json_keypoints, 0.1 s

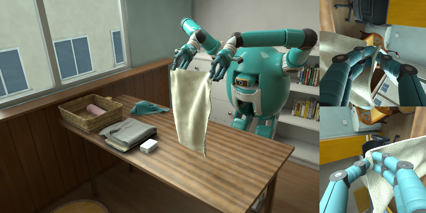R 684 -109 1222, 85 0 -52, -52 0 -85, 0, tips 0 -10 147, 12 6 147, -12 5 147. L 690 97 1217, 85 0 -53, 53 0 85, 0, tips 0 10 145, 12 -4 146, -12 -3 146. Base. Camera 1610 655 1557, -66 -63 -40, -67 74 -6
{"right": {"points": [581.3, -108.9, 1284.2, 688.9, -108.7, 1230.1, 678.5, -108.8, 1213.1], "thumb": [0.0, -9.9, 146.7], "index": [11.5, 6.3, 147.4], "middle": [-11.5, 4.8, 147.3]}, "left": {"points": [587.9, 97.1, 1280.6, 695.2, 97.0, 1225.9, 684.7, 96.9, 1208.9], "thumb": [0.0, 10.0, 144.9], "index": [11.5, -3.9, 145.6], "middle": [-11.5, -2.7, 146.0]}, "base": [0.0, 0.0, 0.000]}

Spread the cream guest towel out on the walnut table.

{"right": {"points": [581.6, -108.1, 1283.9, 689.1, -108.3, 1229.7, 678.7, -108.4, 1212.6], "thumb": [0.0, 7.1, 138.9], "index": [11.5, -7.1, 141.3], "middle": [-11.5, -8.2, 141.2]}, "left": {"points": [587.8, 96.9, 1280.9, 695.0, 96.8, 1226.1, 684.5, 96.6, 1209.1], "thumb": [0.0, -0.8, 139.9], "index": [11.5, 4.7, 142.6], "middle": [-11.5, 4.4, 142.6]}, "base": [0.0, -0.2, 0.000]}
